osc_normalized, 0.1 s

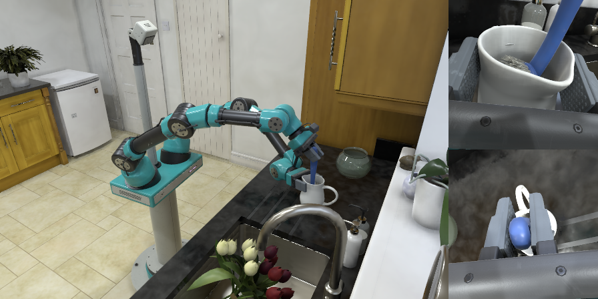R 904 -152 1179, 72 0 -69, -22 -95 -23, 15. L 888 -95 1023, 86 -49 14, -50 -87 0, 79. Camera 1121 -1214 1748, -44 78 -46, 88 48 -3

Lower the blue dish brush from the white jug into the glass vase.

[0.001, 0.002, 0.088, 0.000, 0.000, 0.000, 1.00, 0.000, 0.000, 0.000, 0.000, 0.000, 0.000, -0.47]
